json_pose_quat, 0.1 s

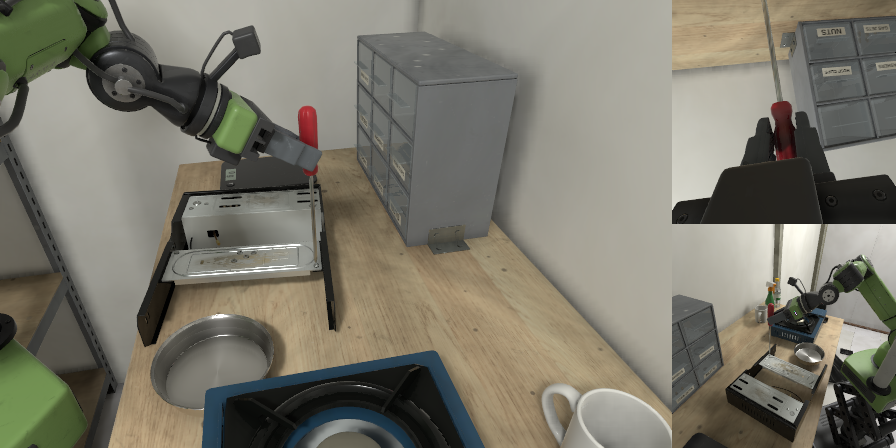R 226 501 1105, 44 70 -56, -85 53 0, 24. Camera 563 84 1335, -48 69 -54, 83 56 -2
{"arm": {"position": [0.226, 0.501, 1.105], "rotation": [0.411, -0.427, 0.773, 0.226], "gripper": 0.024}}

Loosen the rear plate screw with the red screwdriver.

{"arm": {"position": [0.226, 0.502, 1.103], "gripper": 0.000}}
